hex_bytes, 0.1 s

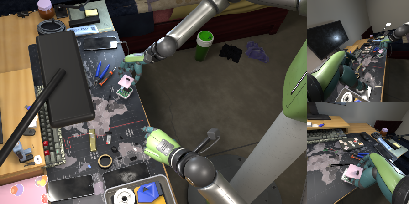R -31 1081 820, -23 91 -36, -85 -1 52, 28, tips 15 18 124, 14 76 125, 6 45 63, -10 42 56, -22 42 51. L 73 896 456, -7 89 45, 81 31 -50, 62, tips 15 6 124, 15 -99 125, 7 -44 74, -10 -40 66, -22 -39 60. Camera 1144, 6 83 55, 100 -7 0

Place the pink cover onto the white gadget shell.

7D980F842800800800DDC8008008008008008008008008008008008008008008008008008008008008005BB800800800800800800800800800800800800800800800
